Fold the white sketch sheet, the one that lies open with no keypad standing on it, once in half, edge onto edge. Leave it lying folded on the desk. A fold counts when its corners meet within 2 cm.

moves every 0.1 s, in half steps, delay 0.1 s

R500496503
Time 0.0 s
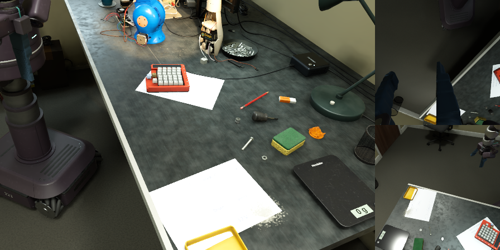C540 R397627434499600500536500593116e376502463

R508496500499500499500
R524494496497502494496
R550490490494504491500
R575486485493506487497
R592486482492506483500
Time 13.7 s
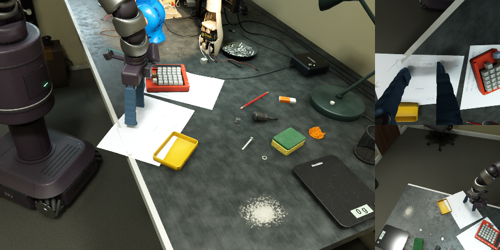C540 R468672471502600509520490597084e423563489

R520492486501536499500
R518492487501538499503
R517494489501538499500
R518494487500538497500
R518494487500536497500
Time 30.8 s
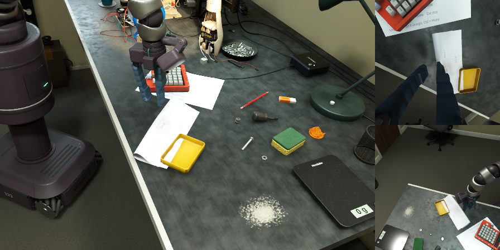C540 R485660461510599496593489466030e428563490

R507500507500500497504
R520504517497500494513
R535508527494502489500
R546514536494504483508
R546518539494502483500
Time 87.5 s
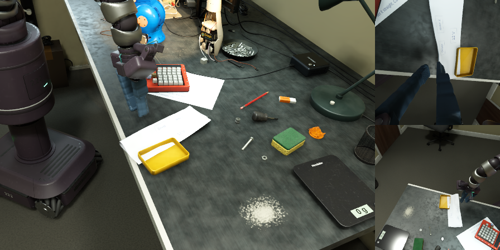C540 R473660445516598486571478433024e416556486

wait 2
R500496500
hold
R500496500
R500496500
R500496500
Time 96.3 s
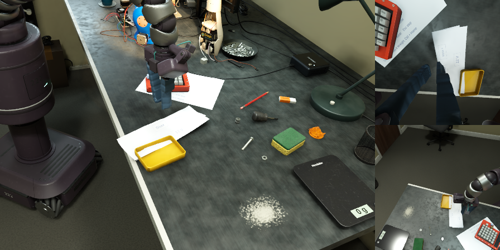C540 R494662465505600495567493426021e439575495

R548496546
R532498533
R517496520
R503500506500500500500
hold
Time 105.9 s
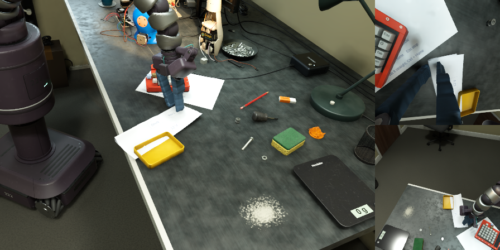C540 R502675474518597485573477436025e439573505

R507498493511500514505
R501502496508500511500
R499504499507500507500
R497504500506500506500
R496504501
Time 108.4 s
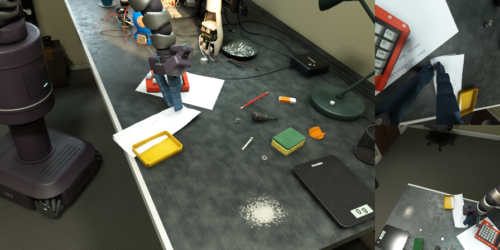C540 R501676476525594478571467438011e435569509

hold
hold
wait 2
R496502504500500497497
R494502506499500496496
R494500506
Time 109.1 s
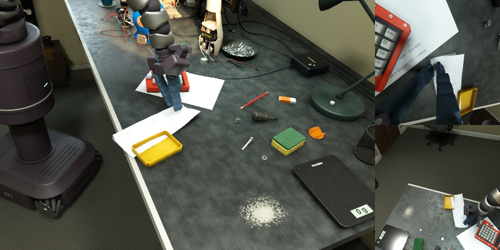C540 R501676476526594477570465438008e434568511

R493500504501502501495
R491498506
R491494506503500503500
R496494504504500504500
R499494501504500504500
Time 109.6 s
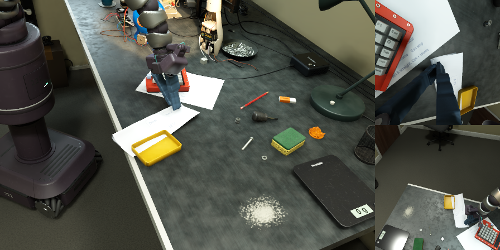C540 R499676477526594477570465438000e433568511

hold
hold
hold
hold
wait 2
R497490500501500501510
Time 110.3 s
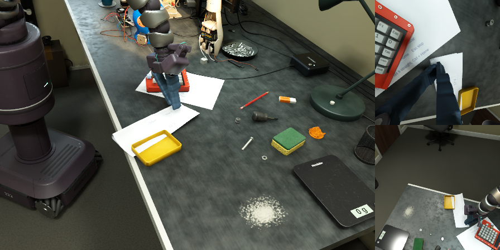C540 R499676477524595479571468437000e434568510

R499484499506500506521
R503482497510500510500
R504484496511500514517
R504488496511500514500
R503492497510500510500
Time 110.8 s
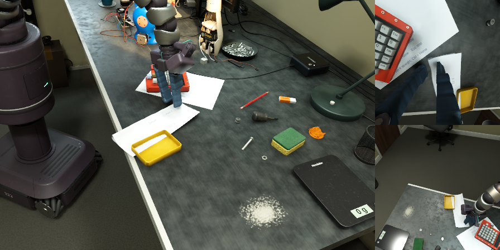C540 R500672476516598486573478435034e437569507

R500494497506500506500
hold
hold
hold
R500504500499500499500
R500510500
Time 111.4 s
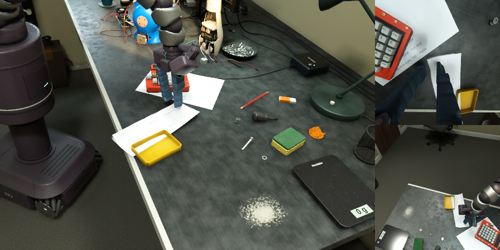C540 R501672476512599489574484435034e439573504

R500514500497500497500
R500516500
R497514500
R497510500500500500497
R496506501499500499500
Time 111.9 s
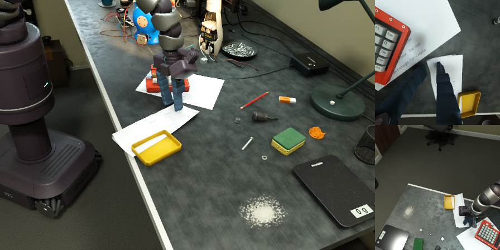C540 R501676476513598488574482435034e440575504

R494504503496500496494
R496504501496500493500
R496502504496500493497
R491502506494500494500
R491502506494500494497
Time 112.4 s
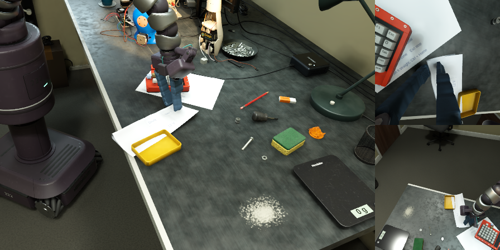C540 R500676476517597485573477435024e438572506

R490502507496500496500
R491502506496500496497
R493502504496500496500
R494502503497500494500
hold
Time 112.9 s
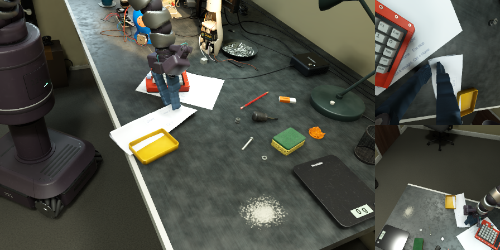C540 R499676477523595480572470437019e434568510

hold
hold
hold
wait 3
R496502504497500497495
R494502506493500493492
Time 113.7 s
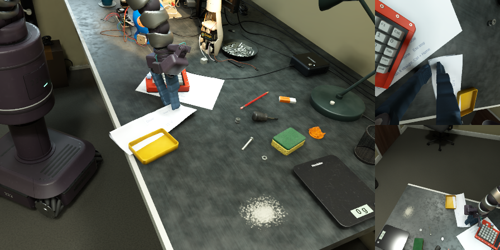C540 R499676477524595479571468437019e434568510

R494502506490500490500
R494504503492500489500
R496504504490500487500
R493502504490500487500
hold
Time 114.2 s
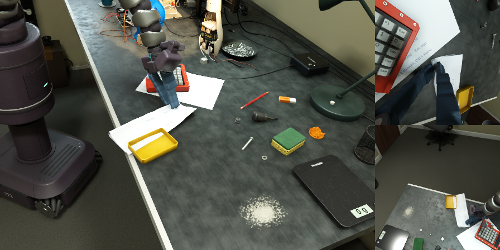C540 R498676478535588469567453442010e430566519

R496504501499502499500
hold
hold
hold
R500504494501500499503
R504504484501500499503
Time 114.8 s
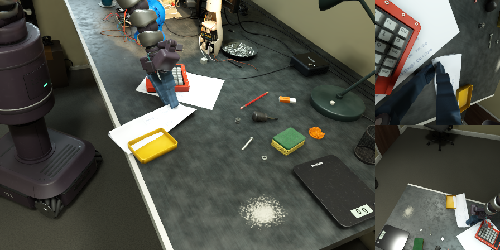C540 R498676478536588468566452442009e430566520

R513504468500500500500
R519506453500500500497
R522506448
R524506448
R513502465
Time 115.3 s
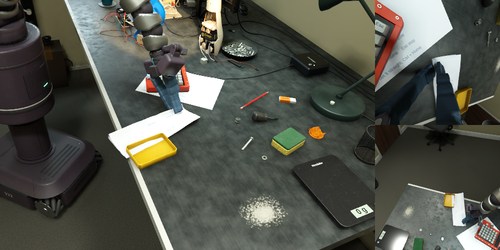C540 R503676469535588469566453441007e433570510

R507502476497500497500
R503502489493500493500
R500500497492500489500
R497500500487500484503
R496498501486500483493
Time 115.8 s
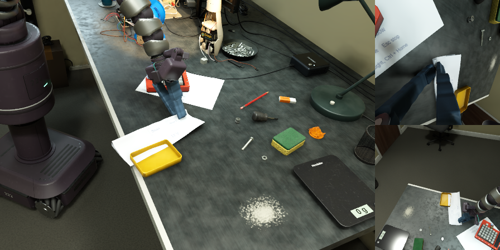C540 R505676465540584464563446444006e432571513

R497496503486500483500
R500496503486500483500
R496494501490500490500
R496494499494500494500
R500496500
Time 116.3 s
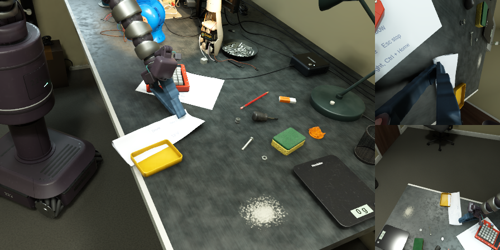C540 R504676465550574455555432451000e429577525

hold
hold
R499496501
hold
hold
R501492501504500504510
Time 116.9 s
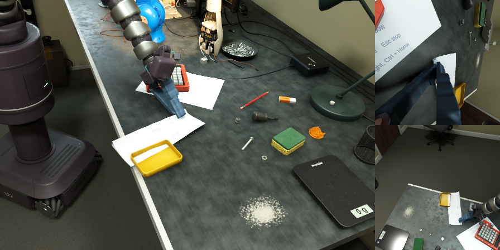C540 R504676465551573454555432452000e428577525

R500490500508500509512
R499488499513500513500
R496492499515500518508
R497484500518500521500
R494478500520500523503
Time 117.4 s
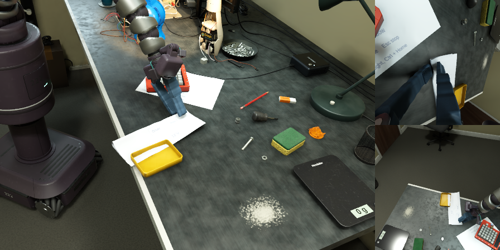C540 R505674465542583463562444445017e431570514

R493474501521500524500
R493474501521500524500
R496476504520500523500
R493480507518500521500
R496484507515500518500
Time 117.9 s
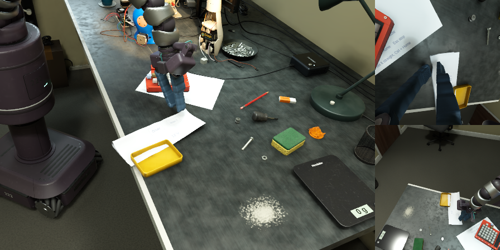C540 R503668465522596481572471437020e435569502

R494486506513500516500
R496490504508500511500
hold
hold
hold
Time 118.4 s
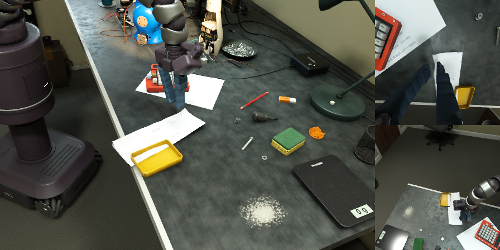C540 R502665466512599489574484435020e441576498

hold
R506504494500500500508
R514510489500500500519
R518520485
R520526483500500500503
R514528489
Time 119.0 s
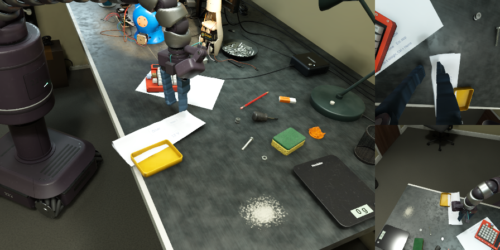C540 R506669464511599490574485435040e445588496

R506530497
R499524501499500499500
R497518500
R500510500
R500510500
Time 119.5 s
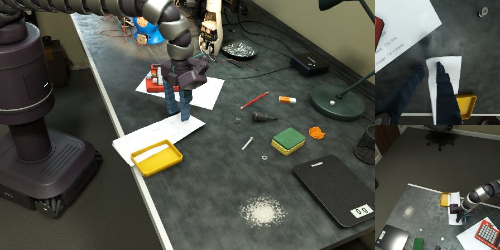C540 R507676463512599490574484435040e446591496

R500510500
R499510501499500499497
R497508503
R497508503497500497495
R497508503497500494500
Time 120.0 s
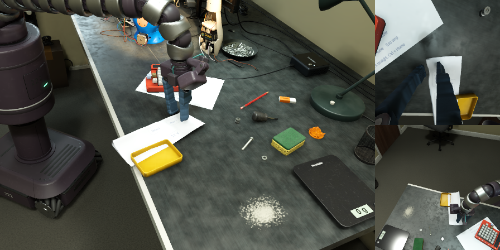C540 R506676463511599490574486435036e446592495

R496506504497500494494
R496506504496500496500
R493506507496500496497
R493506510496500496500
R491506508496500496500
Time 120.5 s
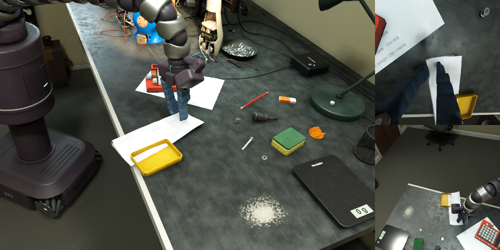C540 R506676464514598487574481435026e443584498

R493506507
R493506507500500497500
hold
hold
hold
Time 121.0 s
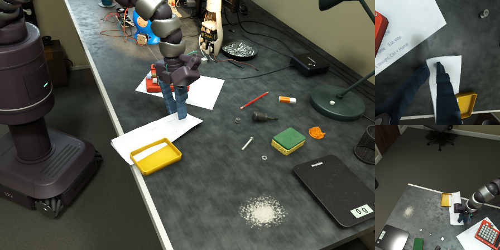C540 R505676465517597485573477436025e441579499

hold
hold
R496506504499502499495
R494506506496502496492
R493506507496500493500
R496506507496500493496
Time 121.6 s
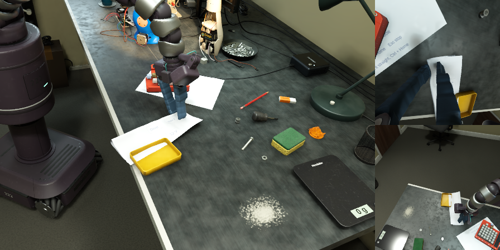C540 R504676465518597483573475436019e440577500

R494506506494500494500
R494506506494500494500
R493506507496500493500
R493506507497500494500
hold
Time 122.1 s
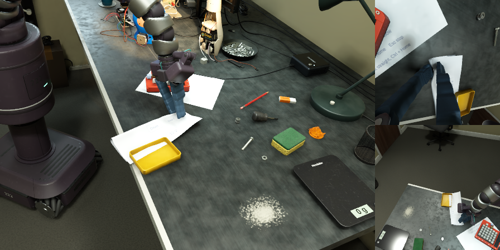C540 R504676466525594477571466438015e436573503

R494506503501500501497
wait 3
R497506503
hold
hold
R496506501504502504504
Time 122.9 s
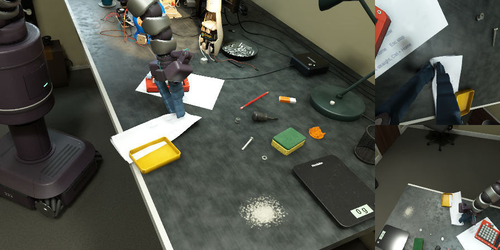C540 R503676466527594477571465439013e435572504

R496506501507502507511
R496506501511500511500
R496508501514500514508
R499508501514500514500
R500506500514500514504
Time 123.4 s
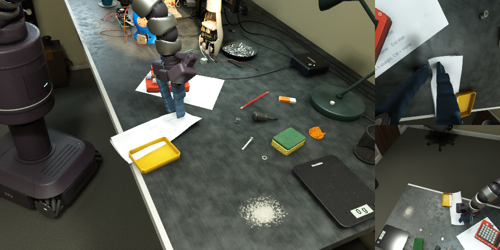C540 R503676466519597483573475436024e439576501

R500506500511500511500e526556469
R499506501510500510500
hold
R497506503503500503500
hold
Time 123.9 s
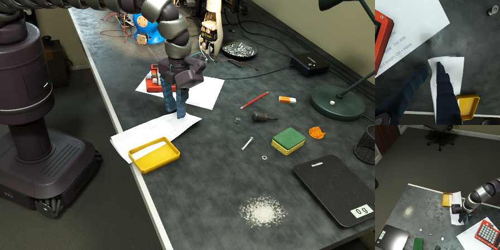C540 R503676466508599492574489434028e444588495

hold
hold
R491506503500496500500
R487506504500490500500
R479506504501484499500
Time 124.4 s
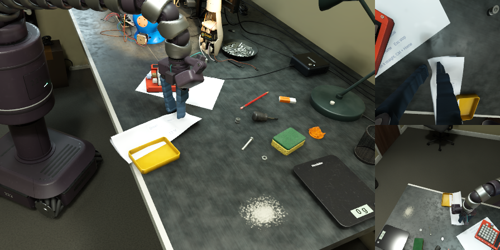C540 R503676466508599492575489435028e444587495

R472506505500476497500
R465506507499472499500
R459506507499470499500
R460504505499468499500
R462504507500468500500
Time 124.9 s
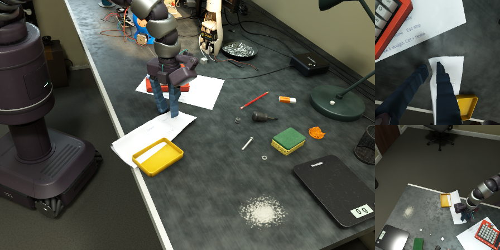C540 R495676467513599493589485456028e435574495

R462504507501468501500
R463504505501468501500
R460504505501468501500
R462504507500468503500
R462504507500468503500
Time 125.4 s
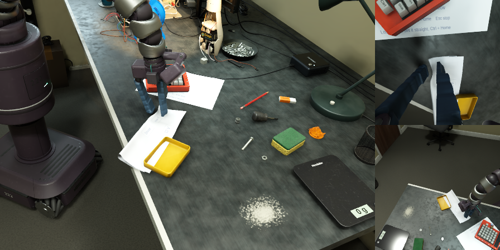C540 R487676468515599497597484482028e429568493

R463504505501468501500
R466504505500472503500
R467504507500474503500
R476506504500480503500
R484506501500488503500
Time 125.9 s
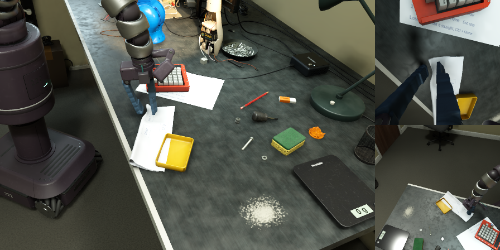C540 R478676470515599501598485509028e423564491

hold
R494506503
hold
hold
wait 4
R494498503
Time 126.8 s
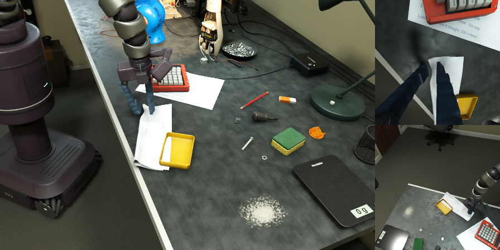C540 R477676470515599502598485514028e423564491

R496490501500500503506
R504476501500502506500
R514466503500506506525
R535464502500508503500
R551466503500508503535
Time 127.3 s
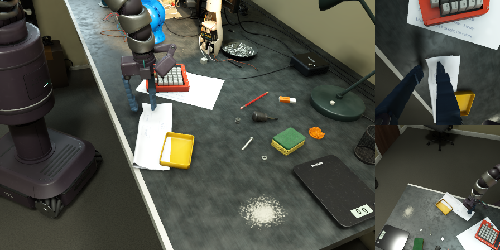C540 R479671470511599501599489511052e424563492

R571474500499508496500
R578488502500510492529
R566494502501508490500
R547494502501506490500
R525494500
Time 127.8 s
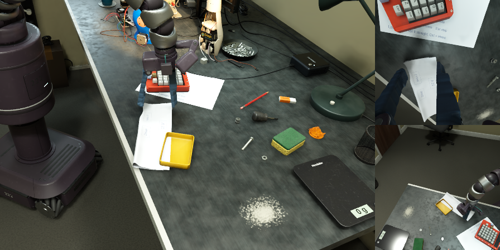C540 R497667470515599501599485503092e434570493

R506496500499500496500
R499496501
R499496501
R499498501500500500496
R499504501499500499500
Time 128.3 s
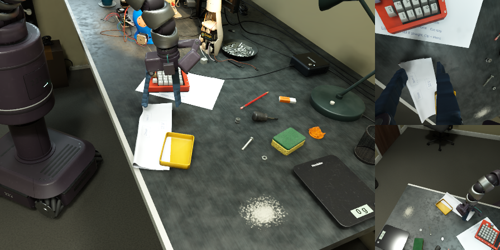C540 R499667471517599501599483503089e435571493

R499510501500500497494
R497516500500500494500
R499518499500500494500
R500514500500500494500
R497514503
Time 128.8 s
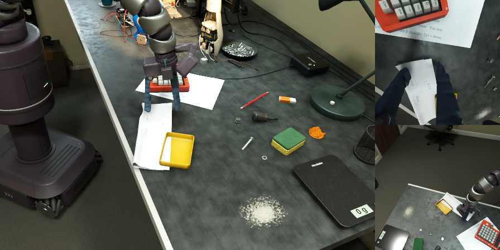C540 R499671470521598501598479503083e433571493

R497508503500500497500
R501504501499500496500
hold
hold
hold
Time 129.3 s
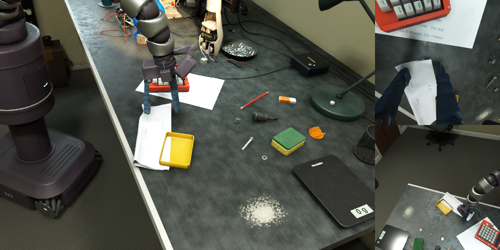C540 R499673470521598500598479503084e433572493

R497504500501500499500
R492506500500500500493
R484506501500500500500
R482506501500500500488
R479506501
